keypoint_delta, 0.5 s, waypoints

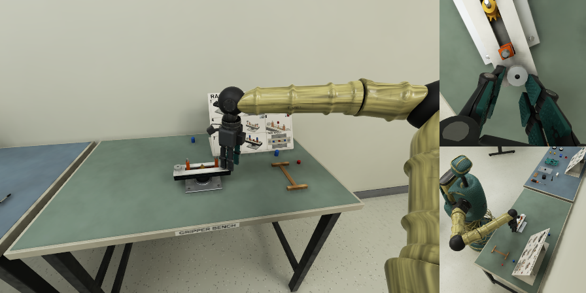R 38 395 526, 0 100 0, 50 0 87, 33. Head -14 32. Camera 488, 0 53 85, 100 0 0

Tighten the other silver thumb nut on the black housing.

R500500518548500503452500498
